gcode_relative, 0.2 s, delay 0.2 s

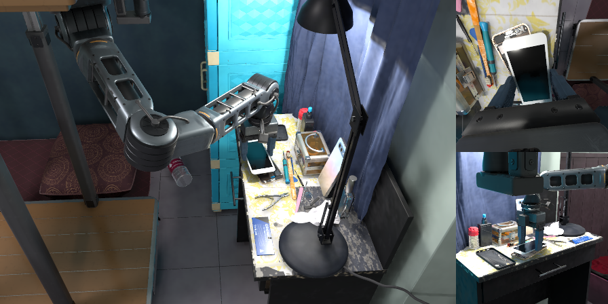R 755 -111 39, 0 0 -100, -99 -17 0, 70. Camera 603 -993 864, 5 73 -68, 100 -7 1

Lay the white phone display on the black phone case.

G91 G1 X3.9 Y11.3 Z2.2 A0.0 B0.3 C3.8 S66.8
